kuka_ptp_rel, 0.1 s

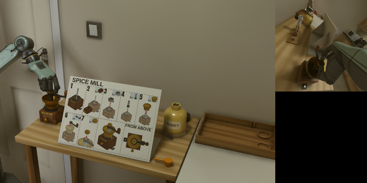R joints -84 6 121 -31 -97 38, 224 469 145, 6 4 -100, 83 55 7, 9, tips 18 36 128, 26 75 130, 8 54 76, -13 52 67. Torso joints 727. Base. Camera 1735 482 848, -87 24 -43, 26 97 2

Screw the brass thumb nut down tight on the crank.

PTP_REL {A1 0.04, A2 -0.26, A3 0.24, A4 0.15, A5 0.42, A6 -0.24}
GRIP(0.0)
SET_thumb({thumb_x -0.9, thumb_y -2.9, thumb_z 1.9})
SET_index({index_x 0.0, index_y 3.2, index_z 2.3})
